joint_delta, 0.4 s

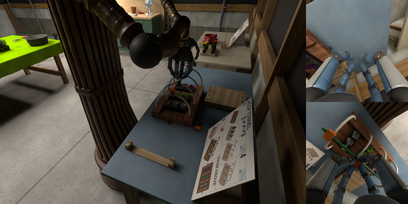R joints 24 58 -104 116 55 -93 5, 441 60 1045, 0 0 -100, 1 100 0, 17, tips 0 -18 176, 21 0 178, 0 18 176, -23 -1 178. L joints 95 76 -137 131 19 -67 -7, 432 457 999, 35 21 -91, -38 92 6, 26, tips 0 23 179, 23 0 179, 0 -23 179, -23 0 179. Torso joints 600. Base. Camera 679 -824 1510, -35 73 -58, 91 40 -4

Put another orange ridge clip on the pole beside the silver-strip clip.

R500496494491494508491485t500508495i481500489m500486492r520501489 L500500500500500500500501t500500500i500500501m500500500r500500500 B500500500
